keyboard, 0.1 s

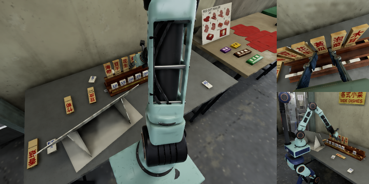R -21 525 630, -32 76 57, 87 0 49, 47. Base. Camera 1460, 0 80 60, 100 0 0

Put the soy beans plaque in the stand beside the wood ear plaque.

> d5 r5 s6 k1
